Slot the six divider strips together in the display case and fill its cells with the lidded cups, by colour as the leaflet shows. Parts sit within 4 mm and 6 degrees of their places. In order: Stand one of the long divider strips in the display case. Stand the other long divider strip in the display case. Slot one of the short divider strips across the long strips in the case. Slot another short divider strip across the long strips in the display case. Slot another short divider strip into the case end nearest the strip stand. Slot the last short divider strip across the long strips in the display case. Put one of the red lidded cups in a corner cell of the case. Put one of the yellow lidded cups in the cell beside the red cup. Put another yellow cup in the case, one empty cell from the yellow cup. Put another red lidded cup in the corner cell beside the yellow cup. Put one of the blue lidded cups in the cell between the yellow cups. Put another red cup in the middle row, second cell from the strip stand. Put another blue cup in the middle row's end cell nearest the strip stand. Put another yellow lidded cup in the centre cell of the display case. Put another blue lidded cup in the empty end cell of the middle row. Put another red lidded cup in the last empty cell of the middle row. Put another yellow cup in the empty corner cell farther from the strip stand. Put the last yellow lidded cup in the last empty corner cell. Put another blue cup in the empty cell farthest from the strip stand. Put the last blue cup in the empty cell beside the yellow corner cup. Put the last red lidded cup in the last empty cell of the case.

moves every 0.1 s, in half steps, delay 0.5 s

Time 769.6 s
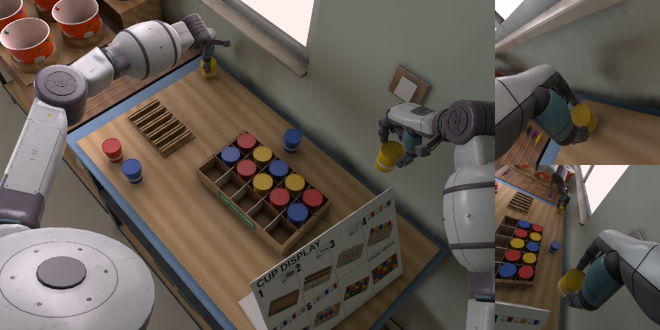C557 R591702395500600500467500594031t522522653i522592654m509555582e600686267 L474772535500600500495500400031t521478653i522408654m509445581e395695425

R427498477500542500500
R427502477500540500500
R425500477500540500500
R425500477499540502500
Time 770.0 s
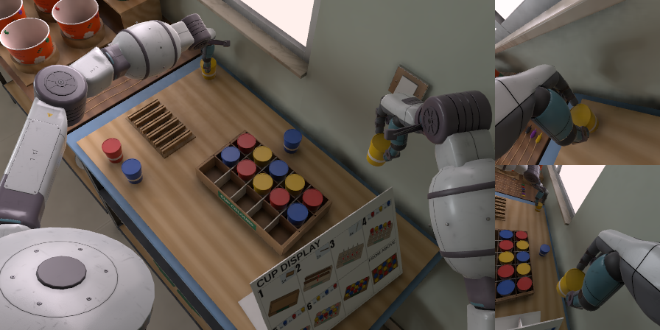C557 R581691392500600500494500600031t522522653i522592654m509555582e600680263 L474772535500600500495500400031t521478653i522408654m509445581e395695425

R425500479499542502500e489464526
R429508480498542499500e488460532
R431518480498540499500
R437532482498540499500
